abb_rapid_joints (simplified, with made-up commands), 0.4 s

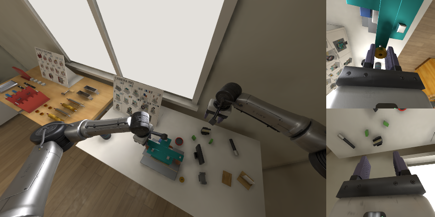R joints 88 37 -93 89 -91 86 -112, 581 -199 290, 0 0 -100, 27 96 0, 58. L joints 66 39 -79 118 72 -95 151, 431 136 220, 0 0 -100, -96 27 0, 27. Torso joints 458. Base. Camera 233 12 779, 59 9 -80, 16 -99 0
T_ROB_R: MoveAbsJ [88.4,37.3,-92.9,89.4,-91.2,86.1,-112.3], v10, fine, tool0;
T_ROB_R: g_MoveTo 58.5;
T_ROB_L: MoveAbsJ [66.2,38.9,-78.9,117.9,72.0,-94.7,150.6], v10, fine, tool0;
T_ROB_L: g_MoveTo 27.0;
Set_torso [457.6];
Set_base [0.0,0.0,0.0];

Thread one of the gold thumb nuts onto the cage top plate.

T_ROB_R: MoveAbsJ [88.4,37.3,-92.9,89.3,-91.1,86.1,-112.3], v10, fine, tool0;
T_ROB_L: MoveAbsJ [64.9,38.8,-79.6,117.2,70.3,-93.6,150.1], v40, fine, tool0;
T_ROB_L: g_MoveTo 0.0;
Set_base [-0.1,0.1,0.0];
